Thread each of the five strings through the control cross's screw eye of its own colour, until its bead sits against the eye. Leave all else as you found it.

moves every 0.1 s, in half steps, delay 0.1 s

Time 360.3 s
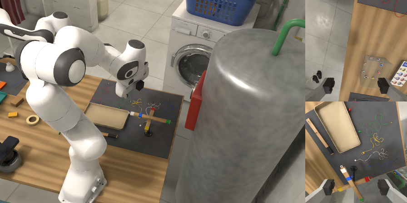C546 R493756503495600507559497580080e437646415 L401779583506600502499502400080e283709550

hold
R501502502502492499500 L497500502
R501504504502482499500 L492498509500498500500
R500508507502464496500 L488496514500496500500
R501512512505446494500 L485494517500496500500
R502518516507430492500 L483494518500496500500
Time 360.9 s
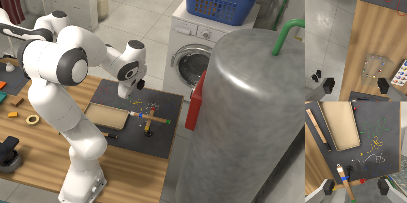C546 R493757504496600508535493593080e439646416 L398778585506600502501502400080e282709550

R503520518506418491500 L480494520500496500500
R503520518506414488500 L477492525500494500500
R503520518507412487500 L472490529500492500500
R503520518506412488500 L467490533500492500500
R503520520506414488500 L462490536500492500500e473500501
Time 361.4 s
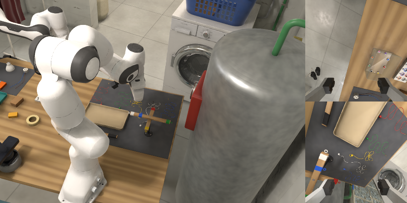C546 R494763509498599512453489587080e447645420 L391776592506600503507502400080e277707550

R503520520505416486500 L456486541500490500500e470500500
R503518518505418486500 L450484543500488500500e468494497
R505514519506418485500 L445482547500488500500e466492495
R504512522505416484500 L441484548500486500500e465492494
R504510525504414482500 L433482551500486500500e462490494
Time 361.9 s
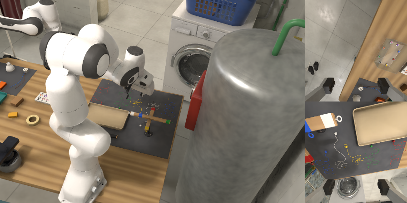C546 R495768515500599516403496523080e453646427 L377772605506600503518502402080e268705549

R505504526504414482500 L429480549500486500500e461490492
R505500526504416482500 L425480550500484500500e460490490
R505498526504418482500 L424480548498484501500e462490489
R504504525503418480500 L422478547498484501500e460490488
R505506526503416480460 L423478541500484500500e462490486
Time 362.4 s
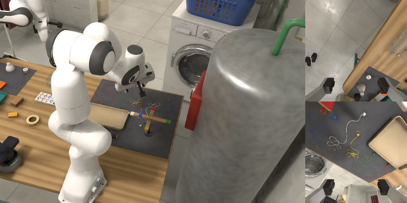C546 R496768522503598521419514444080e456647432 L356766618505600503533502405080e256703546

R503516523501416479460 L424480538500486500500e461490485
R503526520503416478460 L425482534500486500500e463492485
R502538516501418479460 L427484533500486500500e466492485
R503546513501422479462 L432484529500488500500e471492485
R504550512500422477500 L438484525501488502500e475494487
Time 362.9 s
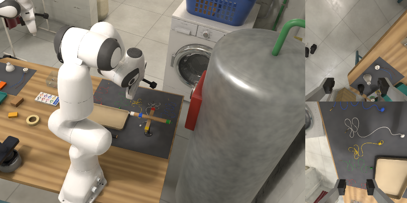C546 R497776528504597525489525404023e461650442 L335761627505600504545502411080e247700541

R503552513499418476500 L445486520501488502500
R503552513501418474500 L449488516500490500500
R503554513501418474500 L454490515500492500500
R503554513499418473500 L461492512500494500500
R503554513499418473500 L467492510498494501500
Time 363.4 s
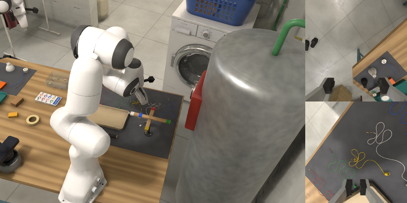C546 R497791532506596529567517428013e471658454 L321758631504600505553502415080e241699538

R503548510499424476500 L472494509
R502542509499434478500 L475494507500496500500
R502532509499452483500 L478496504
R502520506502470489500 L484496505500496500500
R500510503501484494500 L490498503
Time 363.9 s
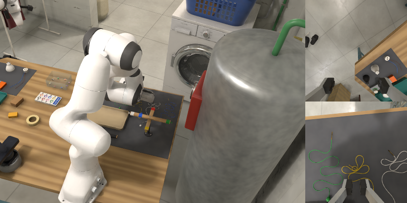C546 R498801534507595532597501476013e476665463 L315756633504600505556502417080e239698536

hold
L500500500
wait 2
R505502504
R510504510496504501500
R519510518492508503500
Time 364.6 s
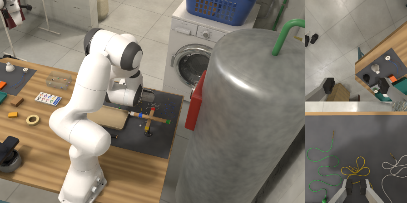C546 R499802535507595531597500477013e477666464 L314756633504600505556502417080e239697536

R529514528488512504500
R533518527486514505500
R527514525490512503500
R519512515493508500500
R507508510
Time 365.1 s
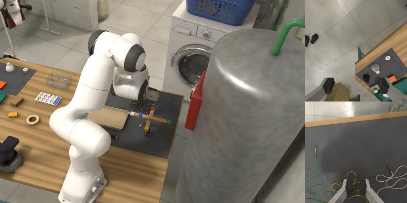C546 R506806542507598521594500467013e479671467 L314756633504600505556502417080e239697536

R504506502
R500506500500500500500
R500506500
R500506500
R500504500
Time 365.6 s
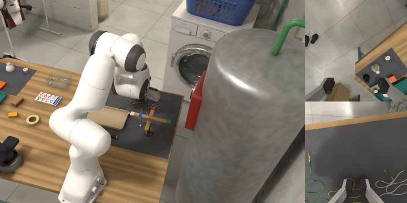C546 R506808542507598520594500466013e480672469 L314756633504600505556502417080e239697536

hold
R500502500
hold
R500502500
R500502500
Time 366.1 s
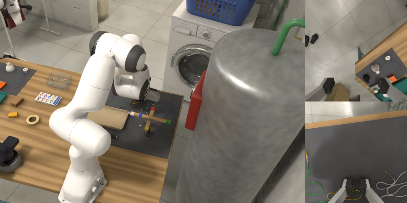C546 R506809542507598520594500466013e480673469 L314756633504600505556502417080e239697536

hold
R500502500
hold
R500502500
hold
hold
R500502500500500500487
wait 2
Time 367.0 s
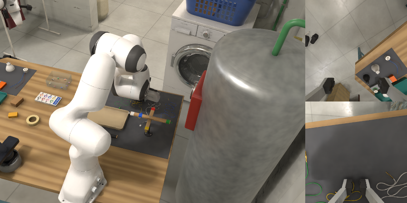C546 R506809542507598520594500466006e480673469 L314756633504600505556502417080e239697536

hold
hold
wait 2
R500496500500502500500
R500488500500506500500
R500472500498510501500
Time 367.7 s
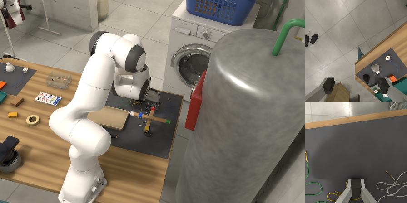C546 R506808542508598520593500464000e479672469 L314756633504600505556502417080e239697536

R500460500498512501500
R500452500498514501500
R500450500498516501500e470468477
R505450504498522501500
R512454506497528502500
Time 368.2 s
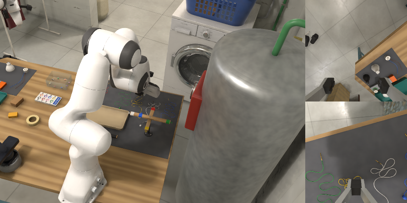C546 R507795542509598517587501450000e473664463 L314756633504600505556502417080e239697536

R526460511497542502500
R537464519497554500500
R549472521497564500500
R554474524497570500500 L500500500
R555476526499572498500
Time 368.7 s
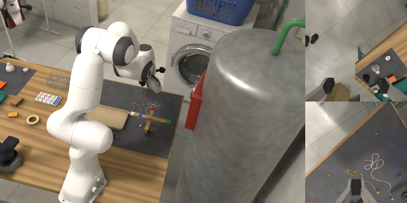C546 R518786547515599508548500412000e469664464 L314756633504600505556502417080e239697536

R553476527499570496500
R548480524501564494500
R534490522501554494500
R512504516501536494500
R491518512502520496500
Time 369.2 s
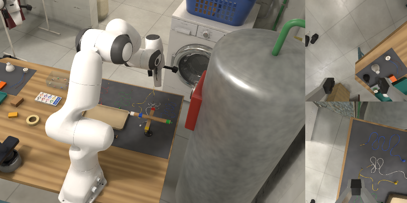C546 R528783553520598498493500400000e467668470 L314756633504600505556502417080e239697536

R476526508
R468530504e484510515
R465532504
R465534504
R467534503
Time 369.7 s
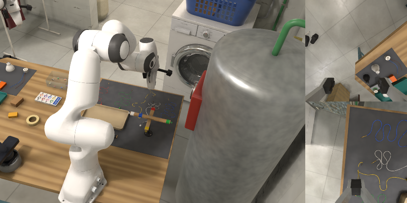C546 R520791555521598498490501401000e463671474 L314756633504600505556502417080e239697536

R462534504
R465532504
R464532505
R462534504
R464534505
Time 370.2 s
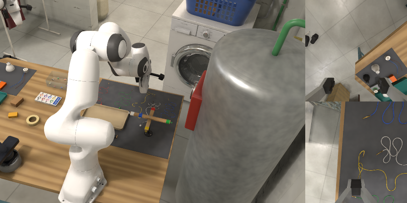C546 R510800556521598498490500400000e460675478 L314756633504600505556502417080e239697536

R465532504
R465530504
R470524503
R472518503
R474512502
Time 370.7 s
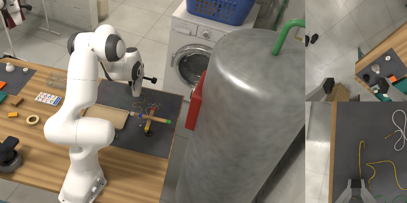C546 R501807557521598498490500400000e457678481 L314756633504600505556502417080e239697536

R480506503
R488502501
R491502502498500501513
hold
hold
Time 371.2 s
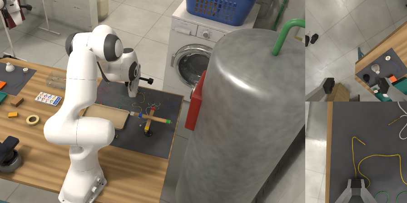C546 R497808557520598498490500400008e456679481 L314756633504600505556502417080e239697536

hold
hold
hold
hold
R502496499
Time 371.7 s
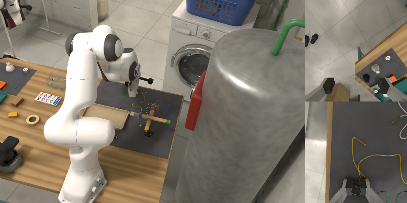C546 R497808557520598498490500400013e456679481 L314756633504600505556502417080e239697536

R504492499
R516488498
R528486497
R538488496
R542492496
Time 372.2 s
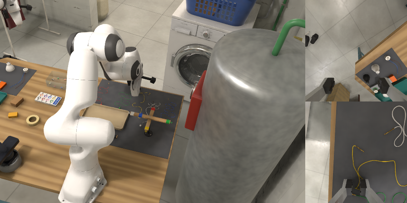C546 R503805557520598498490500400013e458677480 L314756633504600505556502417080e239697536

R544494494
R541494494
R528496497
R516498498
R507500500
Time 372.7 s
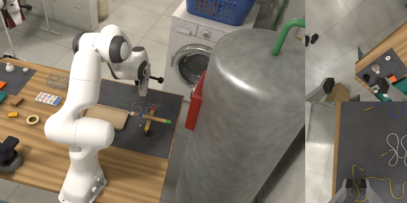C546 R512804556520598498491500400013e462677480 L314756633504600505556502417080e239697536

hold
hold
hold
R502502503502502499500
R505508506e494510509
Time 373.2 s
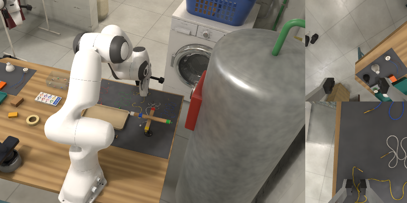C546 R513804556521598498490500401013e463678480 L314756633504600505556502417080e239697536

R508514507500502500500
R509516508
R508514507500502500500
R501510502 Le497508502
R502504499
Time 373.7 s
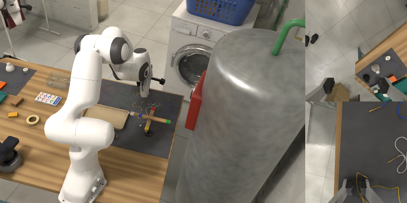C546 R514808558520598498488500401013e463681482 L314756633504600505556502417080e238698536

R500504500
R500506500
hold
R500502500
hold
R500502500
hold
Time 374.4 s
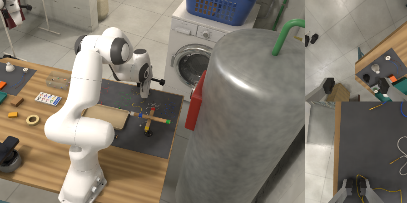C546 R514809558520598498488500401013e463682483 L314756633504600505556502417080e238698536

R500502500
hold
hold
R500502500500500500487
hold
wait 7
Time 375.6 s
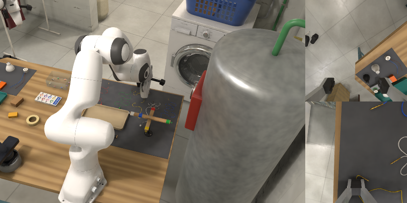C546 R514809558520598498488500401000e463682483 L314756633504600505556502417080e238698536

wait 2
R499496498
R500486497
R496466495499500498500
R492446489499500496500
R486432485500500493500
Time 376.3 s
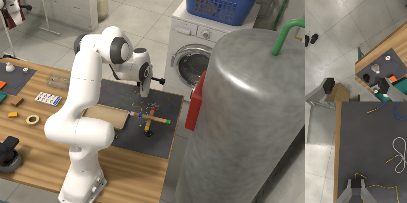C546 R513804557521598497488500401000e461677480 L314756633504600505556502417080e238698536

R487432483498500494500
R489448486499500496500
R493468490
R496488495
R499496498
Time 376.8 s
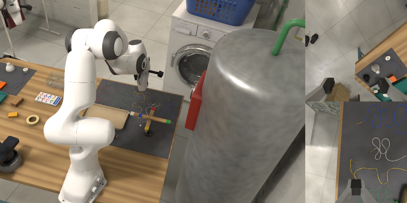C546 R511790553525597498488501401000e458669473 L314756633504600505556502417080e238698536

hold
hold
R500500500499500498513
hold
hold
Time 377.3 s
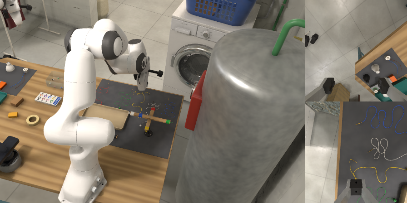C546 R511790553526597497488500401013e457669473 L314756633504600505556502417080e238698536

hold
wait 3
R500508500498500501500
R498518497497498502500e512508506
R496530495494498502500e528512507
R496538495492498503500e540516507
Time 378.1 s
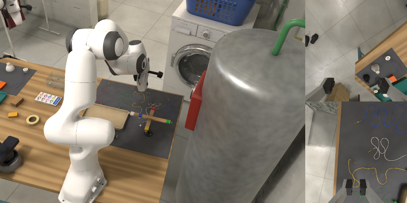C546 R510794552525597494489497401013e460670474 L314756633504600505556502417080e238698536

R494544495494498505500e548520506
R493542498495500506500e557520502
R494538502498500507500e565522496
R496528508500500507500e568520491
R497518512505500506500e566520485
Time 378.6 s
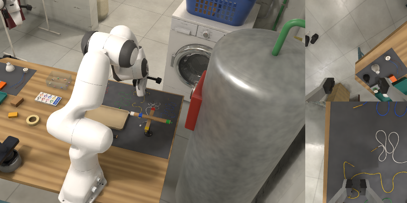C546 R508805552521597490490492401013e475676474 L314756633504600505556502417080e238698536

R503506518506500505500e564516479
R509496518509502506500e559514478
R510490520511502504500e550512477
R511488517510502503500e538510481
R508490511e525506486
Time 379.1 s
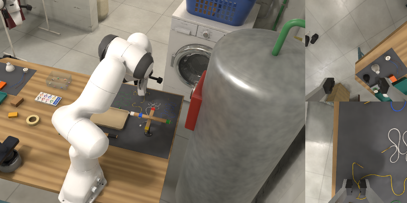C546 R510804557518598497489499401013e489679469 L314756633504600505556502417080e238698536

R505494506e514504492
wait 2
R500500500
hold
R502502499
R506506498
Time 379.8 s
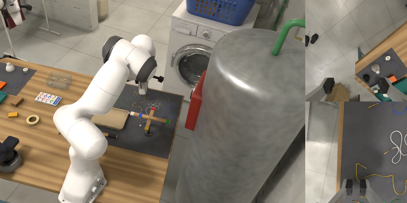C546 R511803558517598498489500401013e491680468 L314756633504600505556502417080e238698536

R510514497500496500500
R514520499
R512522499500496500500
R504514499
R500508500
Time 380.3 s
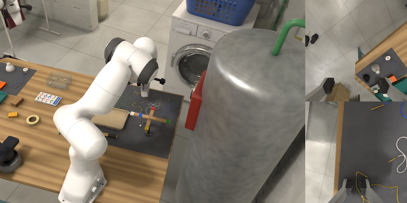C546 R514808558517598498492499400013e493683469 L314756633504600505556502417080e238698536

R500506500
R502506499
R500504500
hold
hold
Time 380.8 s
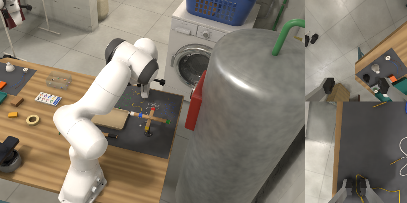C546 R514809557517598498492500400013e493684470 L314756633504600505556502417080e238698536

R500500500
R500502500
hold
hold
R500504500
hold
hold
R500504500500500500487
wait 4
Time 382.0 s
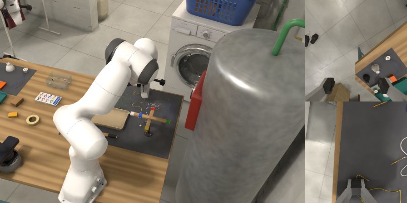C546 R514809558517598499492500400000e493684470 L314756633504600505556502417080e238698536

hold
R499496498
R499486498
R496466495500500497500
R493448490500500493500
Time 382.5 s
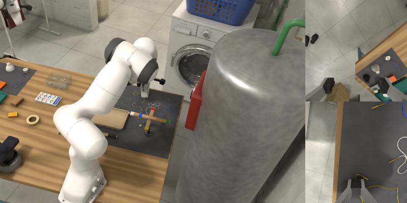C546 R513806557518598498492500400000e492681469 L314756633504600505556502417080e238698536

R490434487500500490500
R488432484498500491500
R490448487498500494500
R494468492499500496500
R498488494
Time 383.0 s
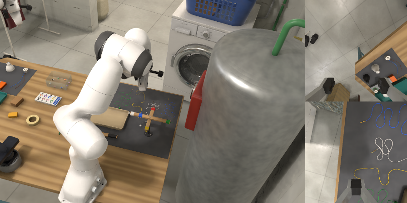C546 R511791554525597498492501400000e485670463 L314756633504600505556502417080e238698536

R499496498499500498500
hold
hold
hold
hold
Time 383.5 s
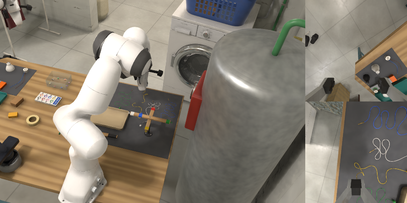C546 R511791553526597498492500400000e485670462 L314756633504600505556502417080e238698536

hold
hold
hold
hold
hold
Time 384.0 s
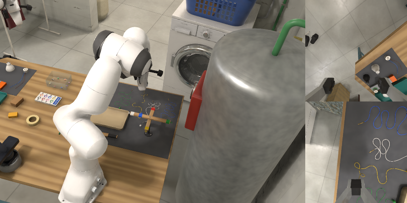C546 R511791553526597498492500400000e485670462 L314756633504600505556502417080e238698536

hold
hold
hold
hold
hold
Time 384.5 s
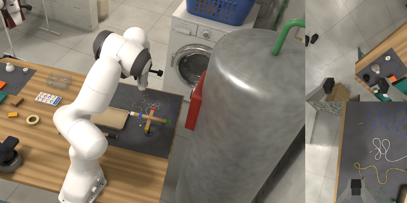C546 R511791553526597498492500400000e485670462 L314756633504600505556502417080e238698536

hold
R498492497500508500500
R491482492501516502500
R483468481501526504500
R476462465501536504500
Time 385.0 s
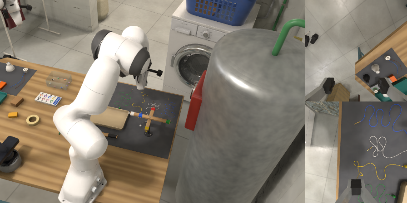C546 R509787551524597495480500402000e482667460 L314756633504600505556502417080e238698536

R470456450500540503500
R462458434498540504500
R456466423500534503500
R455478414500528503500
R452484408497524502500
